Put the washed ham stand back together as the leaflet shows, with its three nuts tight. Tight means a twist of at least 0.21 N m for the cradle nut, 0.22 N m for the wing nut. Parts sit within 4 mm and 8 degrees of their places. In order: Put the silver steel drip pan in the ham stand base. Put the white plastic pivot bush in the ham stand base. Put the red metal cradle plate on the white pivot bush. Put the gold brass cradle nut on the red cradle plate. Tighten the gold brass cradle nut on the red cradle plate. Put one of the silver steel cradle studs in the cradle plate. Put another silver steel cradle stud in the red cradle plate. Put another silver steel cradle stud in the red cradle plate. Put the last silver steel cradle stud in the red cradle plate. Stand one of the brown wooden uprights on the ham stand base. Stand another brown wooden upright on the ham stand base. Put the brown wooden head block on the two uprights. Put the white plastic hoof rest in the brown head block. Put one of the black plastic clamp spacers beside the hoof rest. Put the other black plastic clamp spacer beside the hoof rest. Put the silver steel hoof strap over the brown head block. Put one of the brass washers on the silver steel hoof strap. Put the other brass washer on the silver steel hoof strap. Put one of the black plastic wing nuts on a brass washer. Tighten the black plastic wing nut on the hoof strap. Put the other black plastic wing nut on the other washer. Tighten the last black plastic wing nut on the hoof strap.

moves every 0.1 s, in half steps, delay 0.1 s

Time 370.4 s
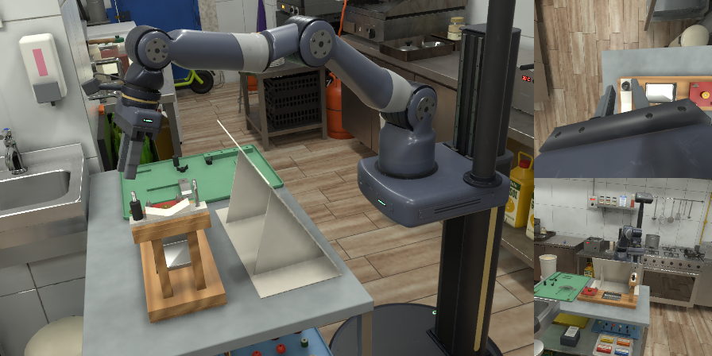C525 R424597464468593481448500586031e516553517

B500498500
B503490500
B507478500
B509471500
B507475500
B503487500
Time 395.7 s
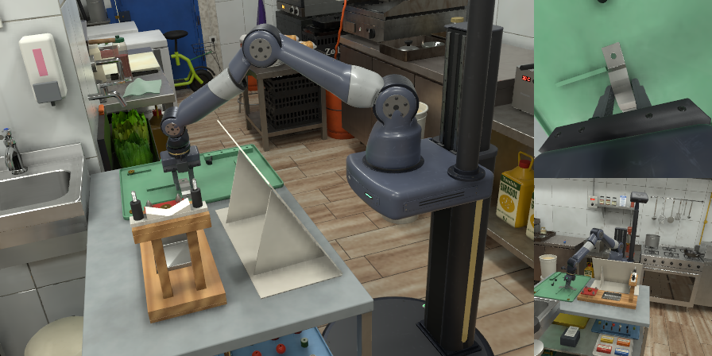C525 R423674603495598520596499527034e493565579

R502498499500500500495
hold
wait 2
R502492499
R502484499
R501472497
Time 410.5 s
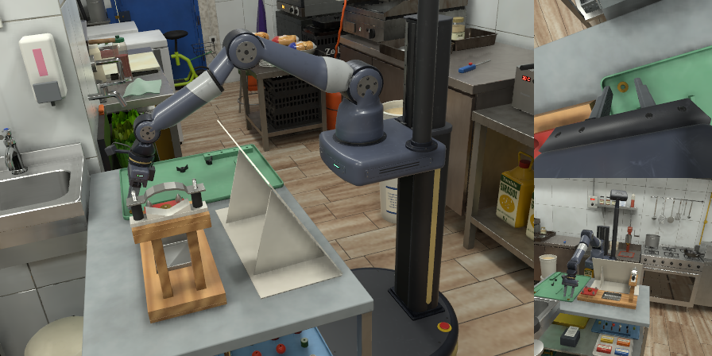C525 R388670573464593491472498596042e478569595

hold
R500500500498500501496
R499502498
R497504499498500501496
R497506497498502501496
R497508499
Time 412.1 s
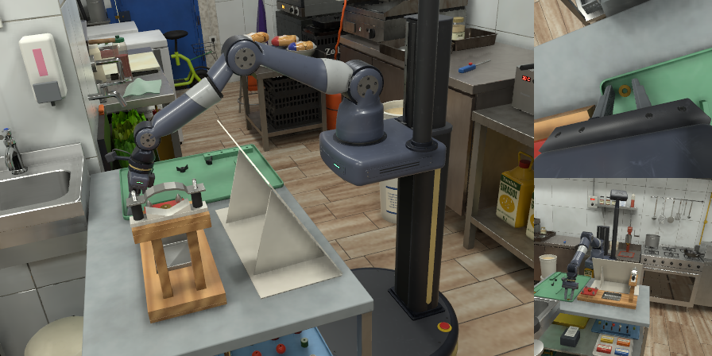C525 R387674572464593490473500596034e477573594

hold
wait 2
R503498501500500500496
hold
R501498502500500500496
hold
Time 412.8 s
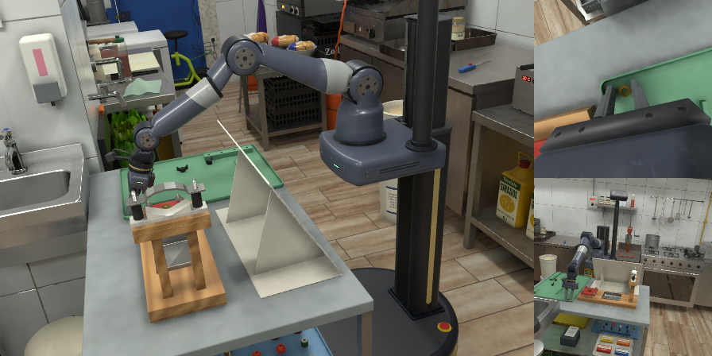C525 R387674572464593490473500596026e477573594

R503498501500500500496
R503498501
R501498502498500501496
hold
R503500501500500500496
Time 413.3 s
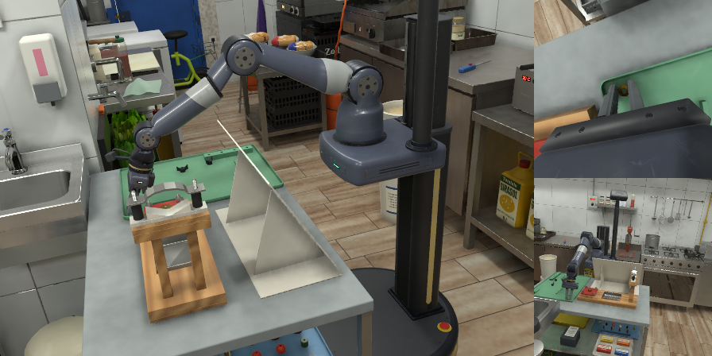C525 R387674572464593490473500596020e477573594

hold
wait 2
R501494502
R501486502
R501474502
R503462501
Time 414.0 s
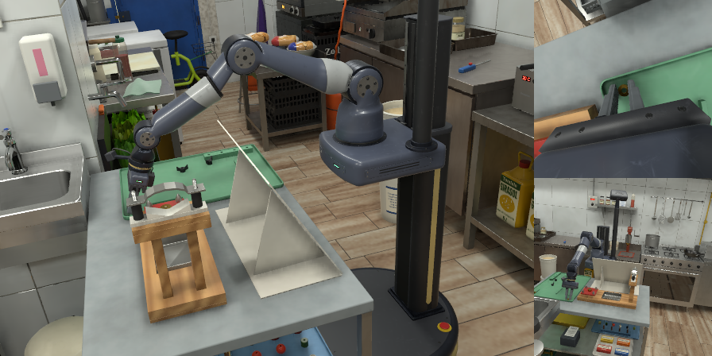C525 R387673572464593490473500596020e477573594

R503448501
R502438499
R500438500
R501442502
R503458503
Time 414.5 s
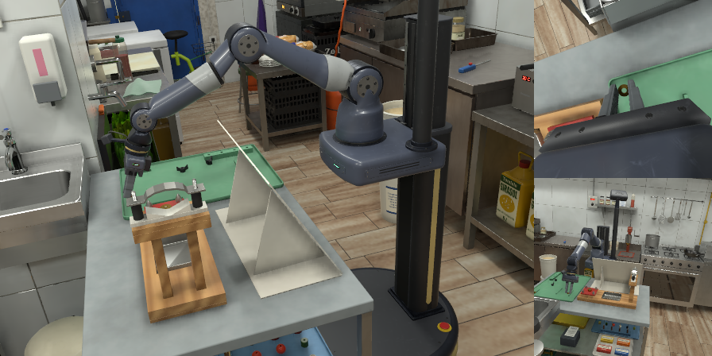C525 R387661572464593490473500596020e481565595

R503472501
R500486500
hold
hold
hold
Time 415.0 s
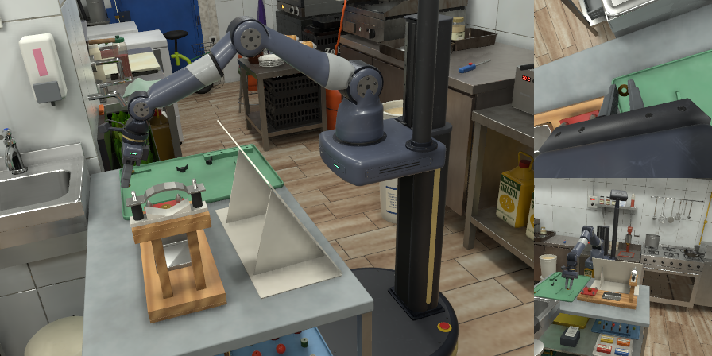C525 R386653572464593490473500596020e482562595

B500501500
B500507500
B499520499
B499534498
B498545497
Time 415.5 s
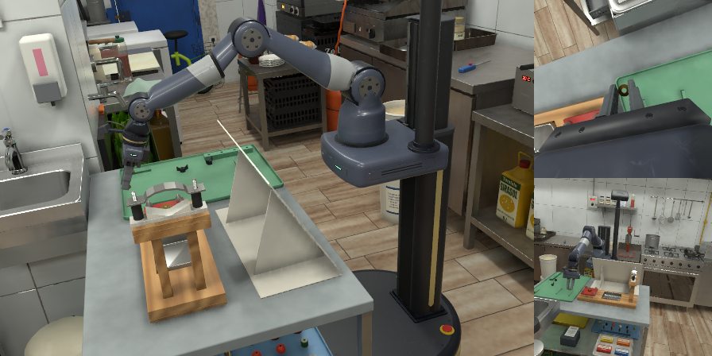C525 R387653569464593489473500596020e483562592

B498553497
B498559497
B498560497
B498558497
B498553498
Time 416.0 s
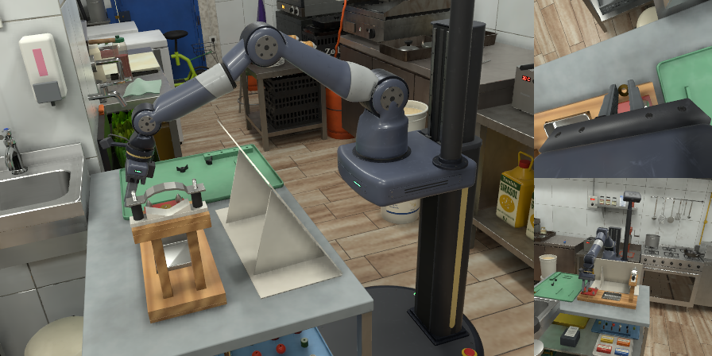C525 R396653542464593490474500597020e492562565

B499543498
B499532498
B499519499
hold
hold
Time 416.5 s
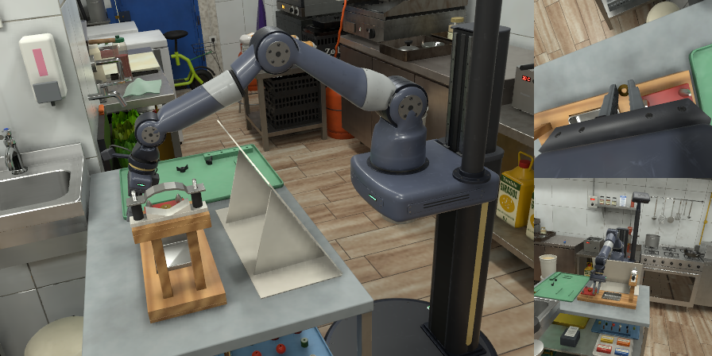C525 R402653523464593491475500597020e498562546

hold
hold
hold
hold
hold
R506488493500498500500
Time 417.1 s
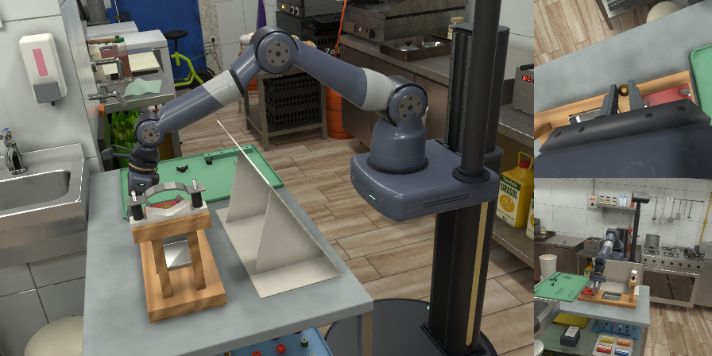C525 R402653523464593491475500597020e498562546

R510476482500496500500
R514460467500492500500
R517446455500488500500
R524428441499484498500
R529420432501482497500
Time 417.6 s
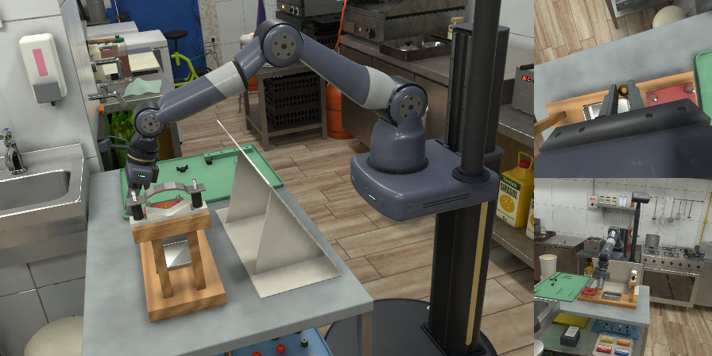C525 R405643515465593488468500595020e501557543

R528414426502482499500
R528416426500482500500
R530414425499480498500
R530414425499480498500
R530416425500480500500
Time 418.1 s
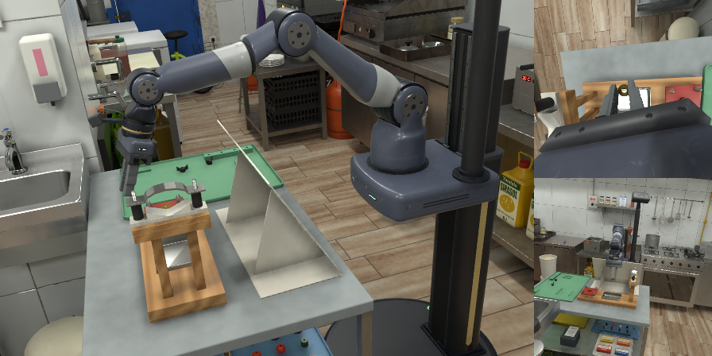C525 R412620494469593482451500587020e508551536

R531420427498480501500
R529428428498482501500
R529440428498482501500
R527462433498482501500
R524482441500484500500
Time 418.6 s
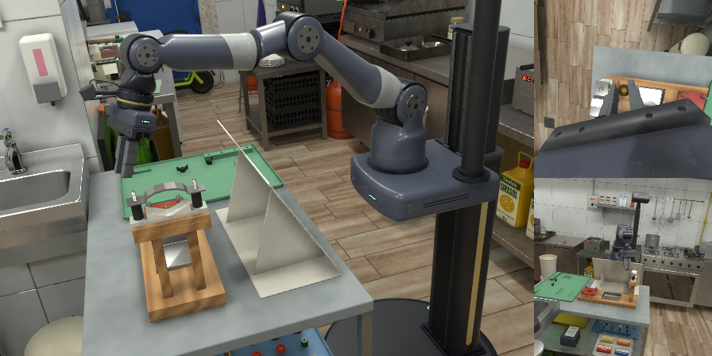C525 R419602475471593477437500578020e511552528

R521500453500488500500
R514510467498492501500
R509510481498494501500
R507508490498496501500
hold
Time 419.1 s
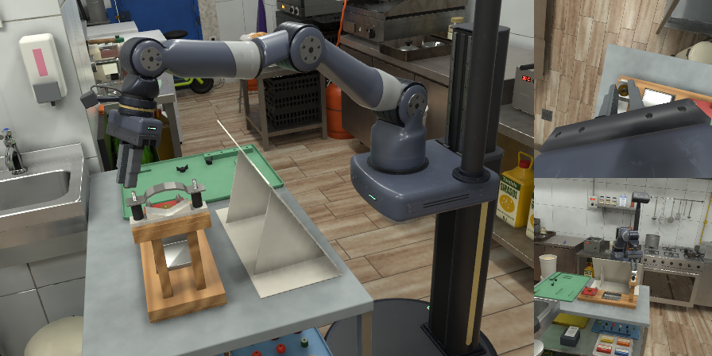C525 R424602463474593474429500571020e511557523

R503498501
hold
hold
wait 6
R502500504
R505502506
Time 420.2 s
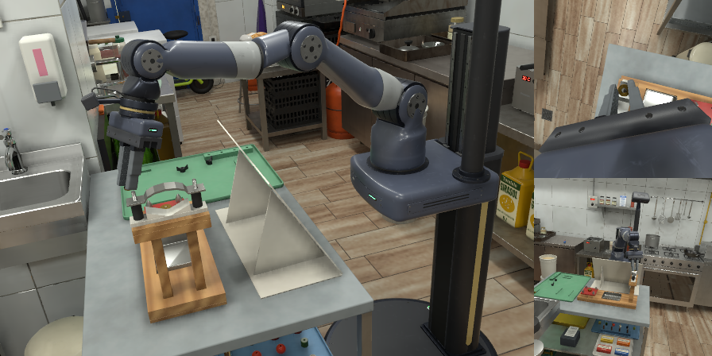C525 R424603462474593473429500570020e511556522

R505504506502498499500
R505504506
R504508505
R503508503
R501508502
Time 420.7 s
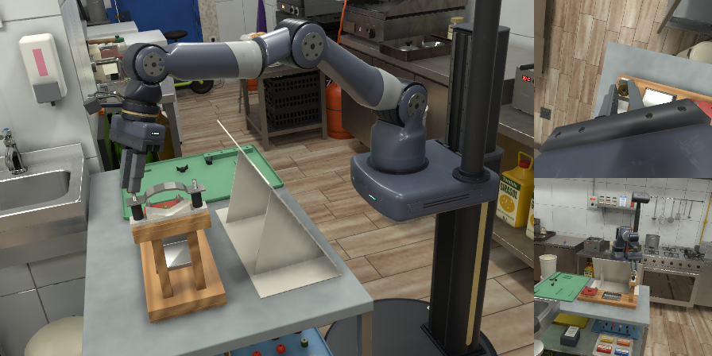C525 R425605463474593474428500570020e512555523

R501508502
R502508504
R503508503
R502508504
R501508502
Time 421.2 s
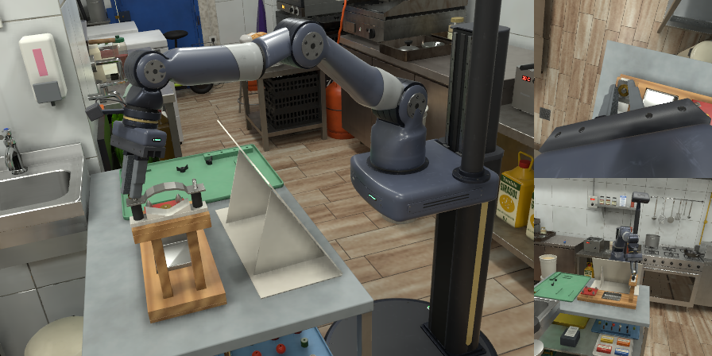C525 R425608463474593474428500570020e512555523

R502508504
R503508503
R502506504
R501508502
R501508502500500500500
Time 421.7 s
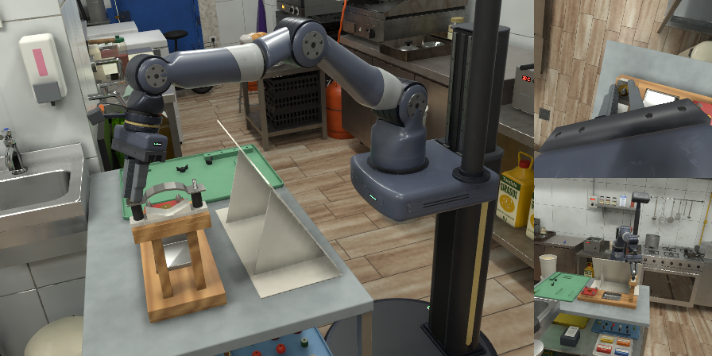C525 R425610463474593473428500570020e512554523

R501498502
R503498503
hold
hold
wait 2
R502498504500500500515
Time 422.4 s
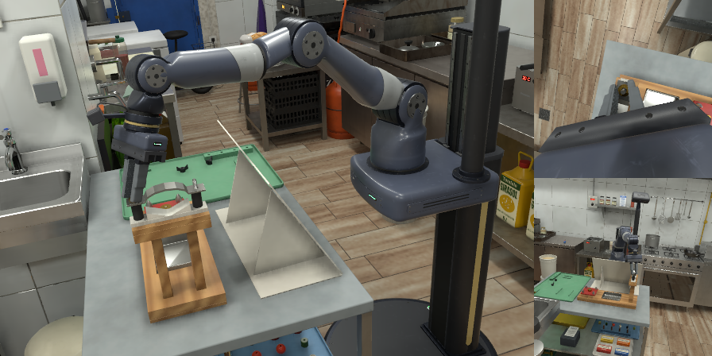C525 R425610463474593473428500570020e512554523

R501498502500500500513
hold
hold
hold
R503492503
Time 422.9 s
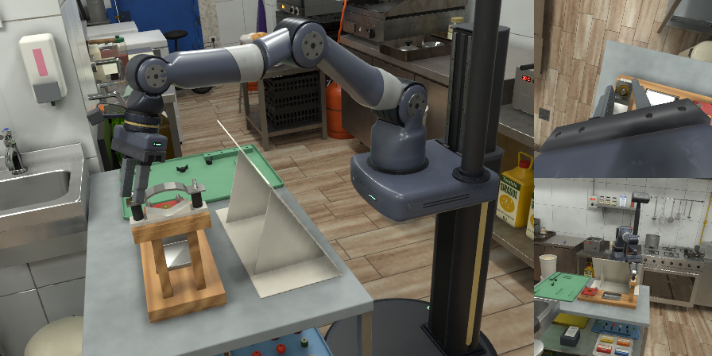C525 R425610463474593474428500570033e512555523

R503484503
R502474504
R502466504
R502470504
R502478504
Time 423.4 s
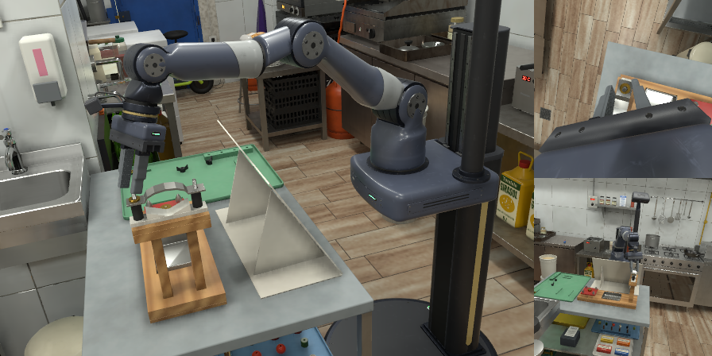C525 R425604463474593473428500570033e512554523

R501488502
hold
hold
R502494504
R502488504
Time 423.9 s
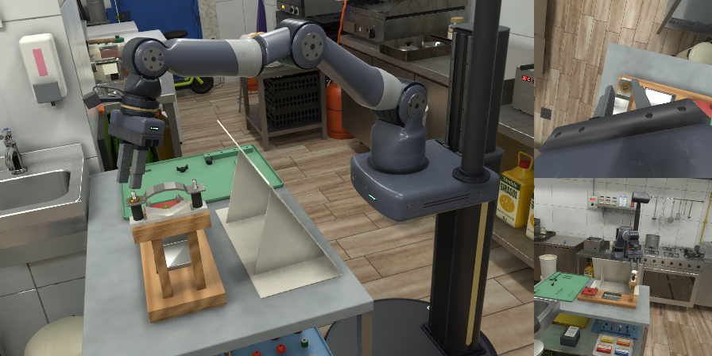C525 R425602463474593474428500570033e512555523

R502486504
R503488503
R503488501
R501486502
hold
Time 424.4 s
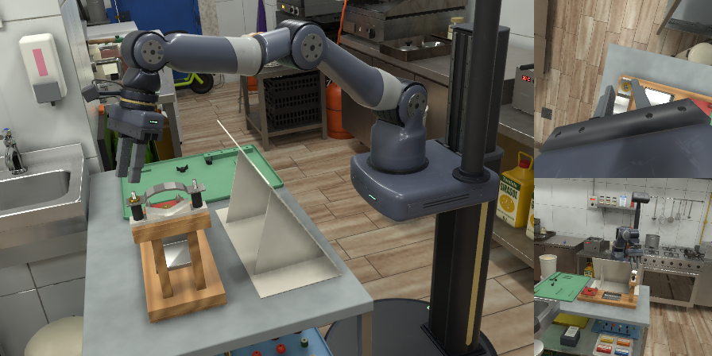C525 R425599463474593473428500570033e512555523

R502496504
hold
hold
B500499500
B500492501
B501479502
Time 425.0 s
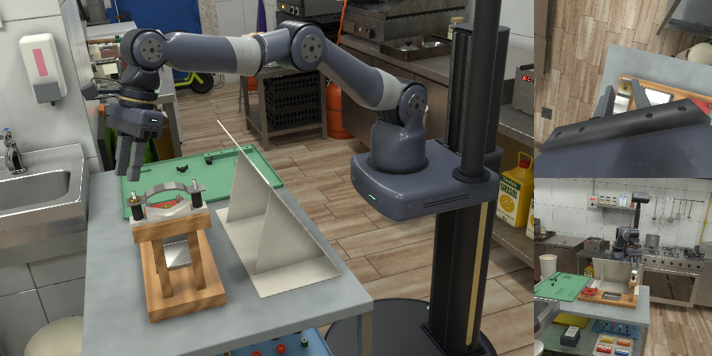C525 R425599463474593474428500570033e511556523

B502464502
B502453503
B502446504
B502444504
B503446504
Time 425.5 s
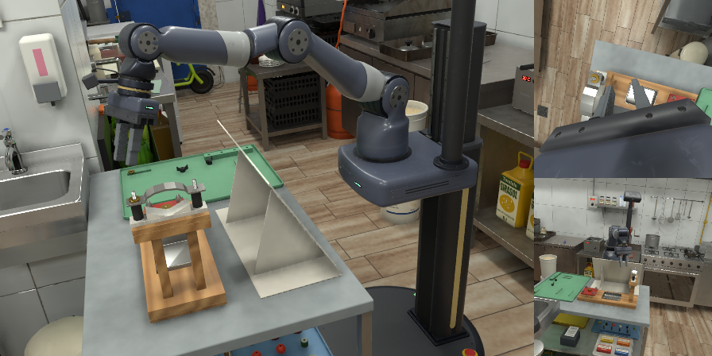C525 R419598484474593473427500569033e506556542

B502451504
B502462503
B501475502
hold
hold
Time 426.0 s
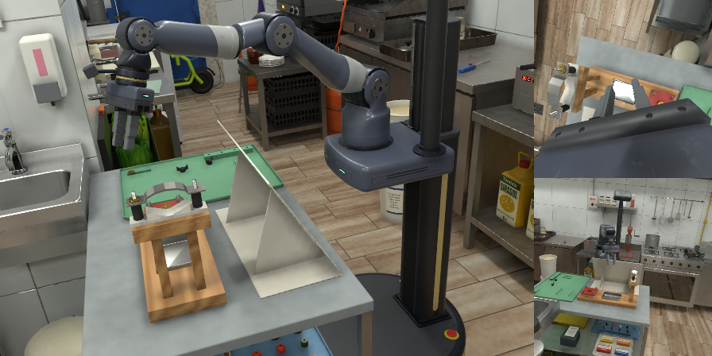C525 R413598502475593473427500568033e499556563

hold
hold
hold
hold
hold
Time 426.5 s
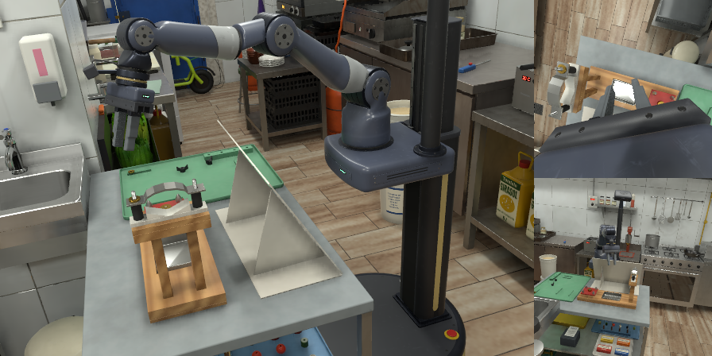C525 R413599501475593473427500568033e499556563

R497502517500504500500
R492508535500508500510
R483514560500512500500
R476522583503518501500
R470530604503522501500
R466536614503526501500
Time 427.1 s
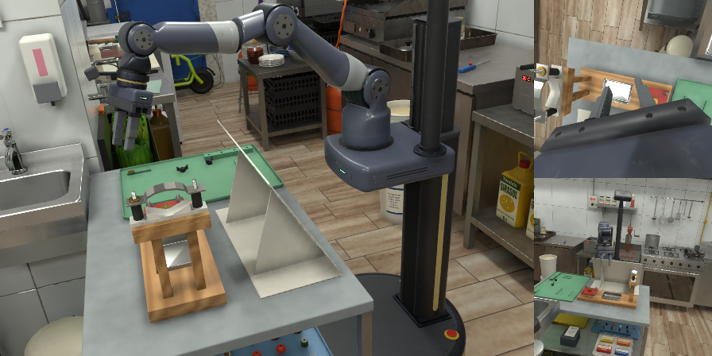C525 R410602513472593476434499575043e500550569

R464540619501526502500
R464542619501526502500
R465544621502528504500
R466546619502526504500
R466550619502526504500
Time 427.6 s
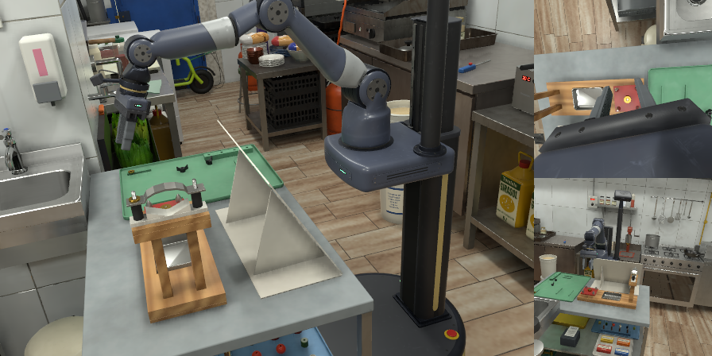C525 R400614545466593485454497589043e499545582

R465552617500526504500
R466552614500526504500
R465554617501526506500
R465556612501526506500
R469558611501524506500
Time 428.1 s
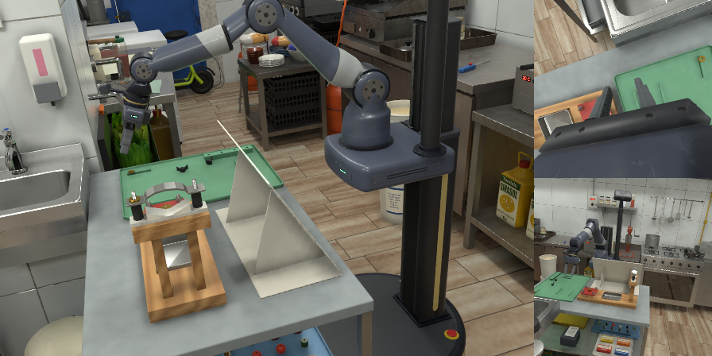C525 R390629577459591495478496597043e493548593

R467560612499524507500
R467560612497524508500
R467560607499524507500
R468560604499524507500
R468560600497522508500
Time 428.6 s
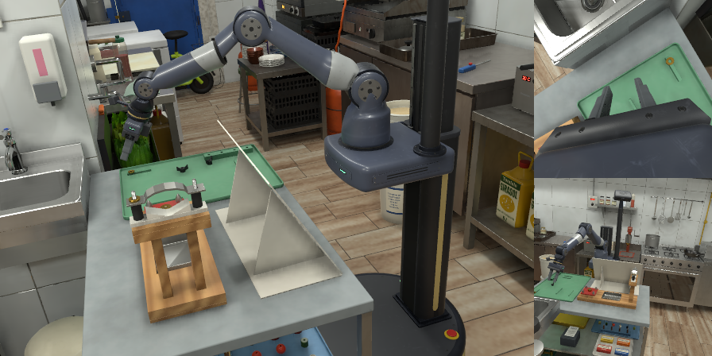C525 R381644605455589503499496600043e485558605

R471560596498520510500
R476552583499518507500
R480542568499514507500
R486532550500510504500
R490524540500508504500
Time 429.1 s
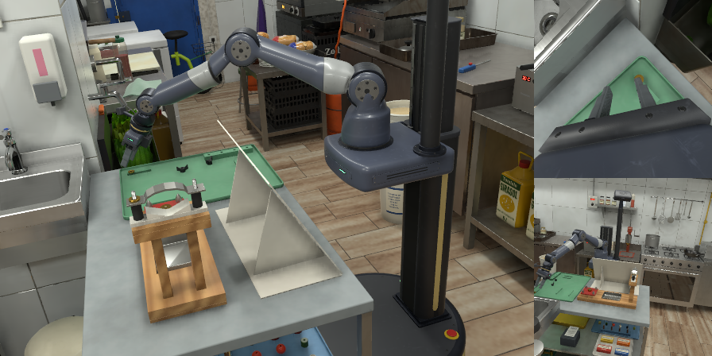C525 R373662632450586510519499598043e478573616

R494514525500506504500
R498508514
R501502506
hold
hold
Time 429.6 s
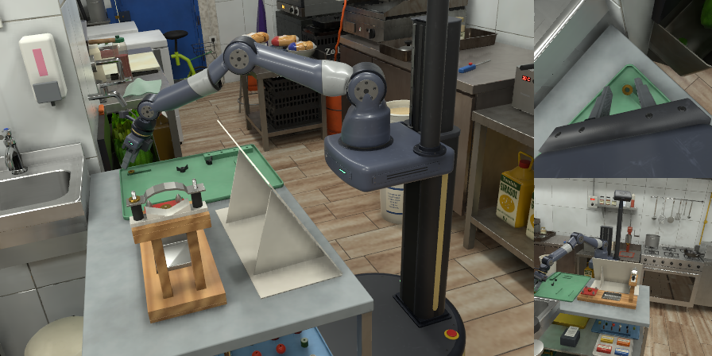C525 R371666639448585513524500597043e477579619

hold
hold
hold
R501498497
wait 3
R503500501500502500496
R503502501
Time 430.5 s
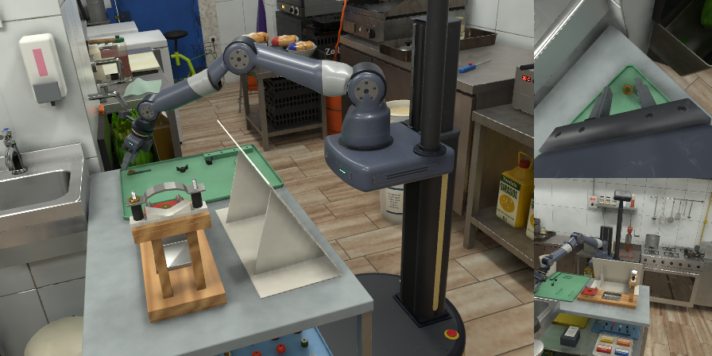C525 R371666638448585513524500597043e476579619

R503506501500500500496
R502508504500500500496
R502508504500500500497
R502508504
R501506502
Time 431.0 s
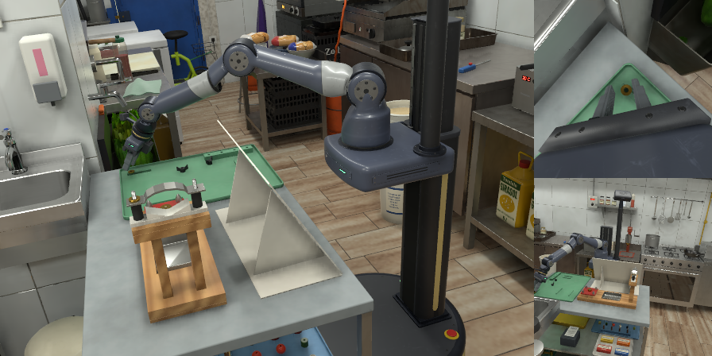C525 R371668639449585513524500597034e476580619

R502506499
R502508499
R502510499
R503508501
R503508501
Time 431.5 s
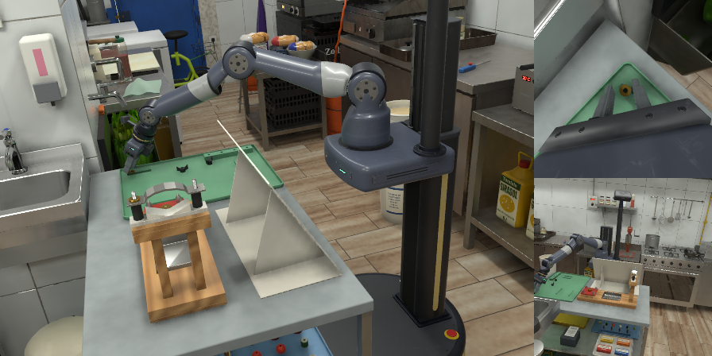C525 R371671639449585513524500597034e476582619

R503508501
R502508499
hold
hold
R502496499500500500496
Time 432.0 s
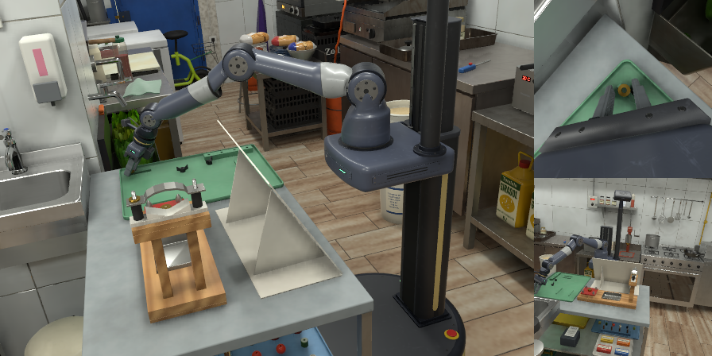C525 R371673639449585513524500597034e475584619

hold
R500498500500500500496
R501498502500500500496
R503498501
R503498501500500500496
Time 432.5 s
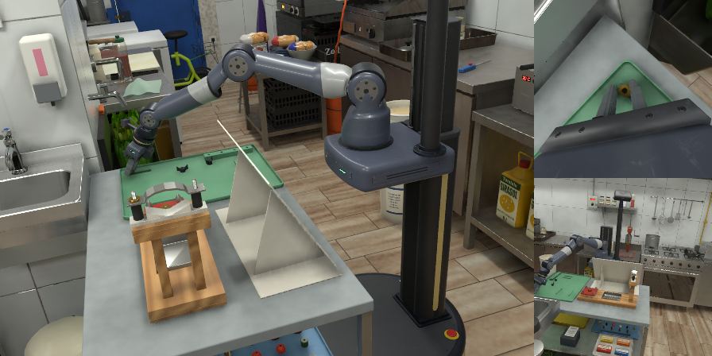C525 R371673639449585513524500597026e475584619

R502498499
R502498499501500502496
hold
hold
hold
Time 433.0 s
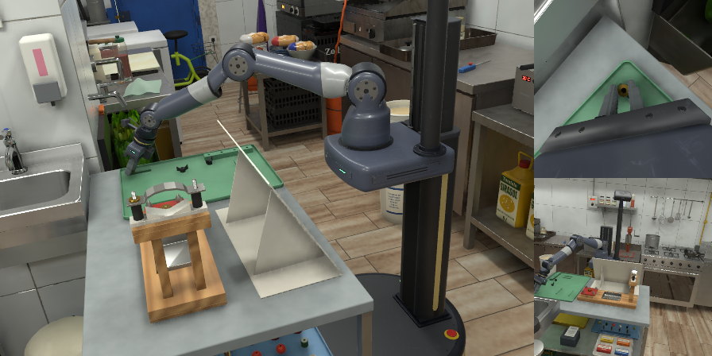C525 R371673639448585513524500597020e475583619

R503498501500500500496
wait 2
R502498499
hold
R502492499
R502484499
R505474491499498498500
R511466480499496498500
R520456462499492498500
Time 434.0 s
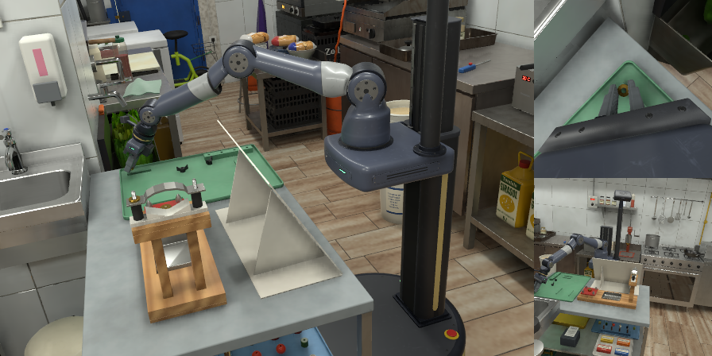C525 R371670638449585512523500597020e476581619

R530446445500488496500
R540442425502484495500
R545444411501480493500
R548442403499478494500
R549444405499480494500
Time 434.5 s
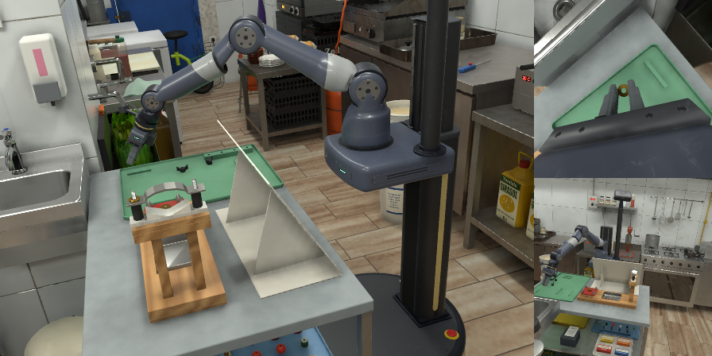C525 R380656621451587507511498599020e482563611

R550442403499478494500
R550442403499478494500
R549442405500478496500
R548442403500478496500
R548442403498478496500
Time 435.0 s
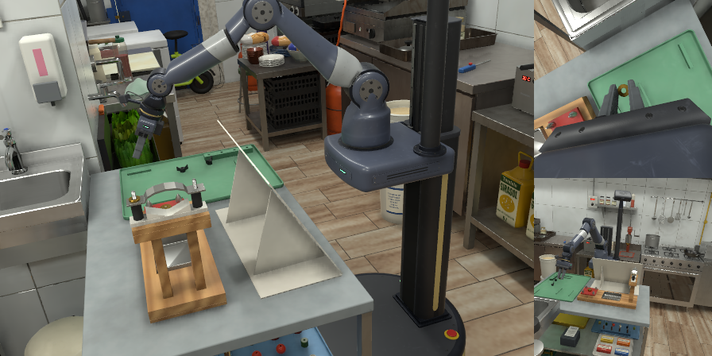C525 R393641595454589497490498600020e493546601

R548444403498478496500
R550446403498478496500
R552450402499478498500
R551454400499476498500
R551458400497476499500
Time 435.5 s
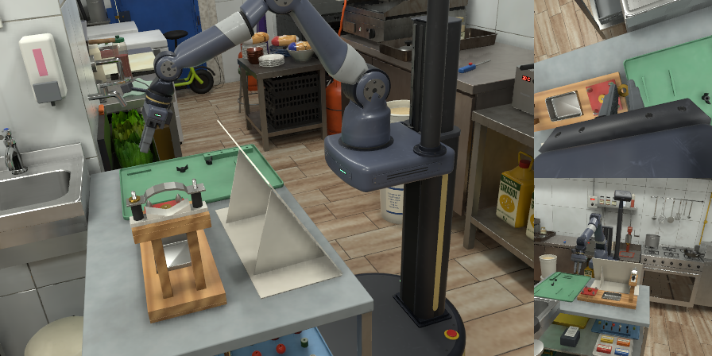C525 R407625564459590487468499595020e505536592

R553464399497476499500
R554466396497476499500
R553468395497476499500
R553468395497476499500
R555470394496476502500
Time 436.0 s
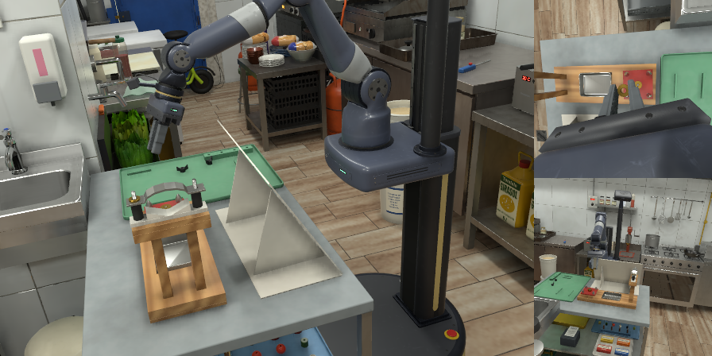C525 R420616538463590478449500586020e514531583

R554472396496476502500
R554470396496476502500
R554470396495476502500
R554472396495476504500
R554472396495476504500
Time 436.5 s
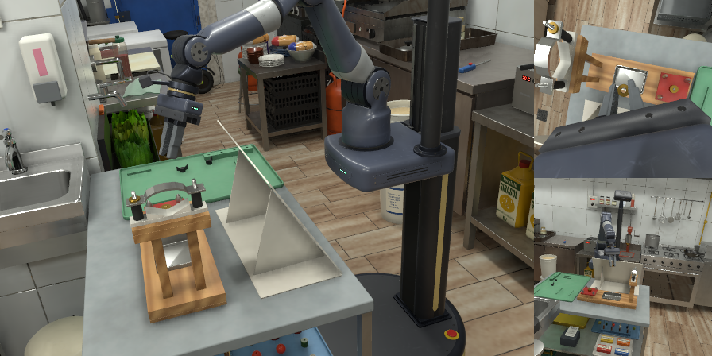C525 R436608506468588466429502570020e520531575

R552472402495476504500
R548474408495478504500
R542482419495482504500
R538492428496484502500
R529500447496488502500
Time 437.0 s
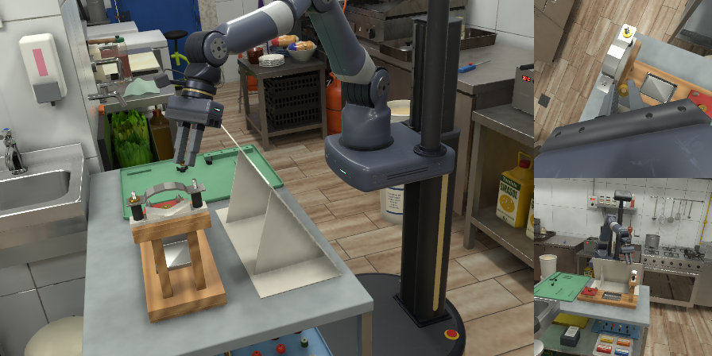C525 R449602479472586457416500555020e523534565

R520506462496490502500
R514506478496494502500
R508506490
R505502496501498502500
hold
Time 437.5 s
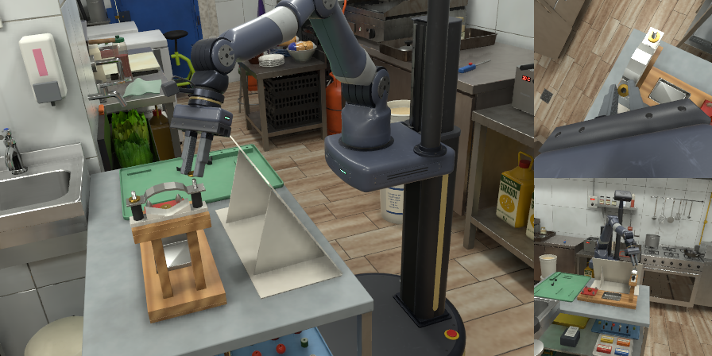C525 R453604471474585454413500549020e523536560

hold
hold
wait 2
R501498506
hold
hold
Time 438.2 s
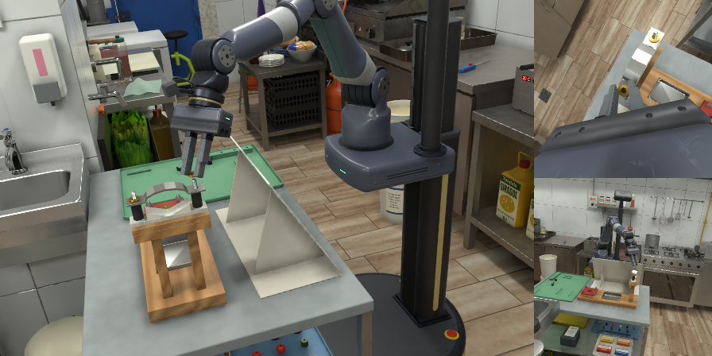C525 R453604471474585454413500549020e523536560

R502498504
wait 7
R500498500498500501500
R501500497
R502504499
R502506499
R501508502
